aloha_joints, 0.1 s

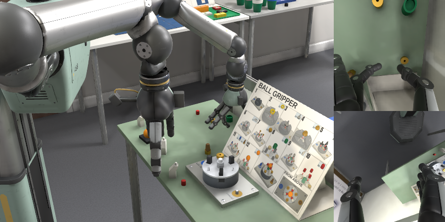R joints 151 61 -130 138 -82 29 69, 362 -302 395, 0 0 -100, 0 100 0, 126, tips 0 -75 145, 23 74 147, 0 74 147, -23 74 147. L joints 85 40 -121 65 -57 10 -44, 593 387 67, -1 -1 -100, 96 29 -1, 34, tips 0 27 145, 23 -102 130, 0 -25 147, -23 -102 129. Torso joints 809. Base. Camera 440 -1092 897, -6 88 -46, 100 5 -4
[1.483, 0.702, -2.105, 1.133, -1.001, 0.182, -0.775, 0.27, 0.000, 0.027, 0.145, 0.023, -0.102, 0.130, 0.000, -0.025, 0.147, -0.023, -0.102, 0.129, 2.642, 1.073, -2.276, 2.410, -1.425, 0.506, 1.201, 1.00, 0.000, -0.075, 0.145, 0.023, 0.074, 0.147, 0.000, 0.074, 0.147, -0.023, 0.074, 0.147, 0.809, 0.000, 0.000, 0.000]

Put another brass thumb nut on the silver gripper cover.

[1.434, 0.575, -2.121, 0.877, -0.995, 0.285, -0.831, 0.27, 0.000, 0.027, 0.144, 0.023, -0.102, 0.130, 0.000, -0.025, 0.146, -0.023, -0.102, 0.129, 2.644, 1.075, -2.275, 2.413, -1.425, 0.507, 1.202, 1.00, 0.000, -0.075, 0.145, 0.023, 0.074, 0.147, 0.000, 0.074, 0.147, -0.023, 0.074, 0.147, 0.809, 0.000, 0.000, 0.000]
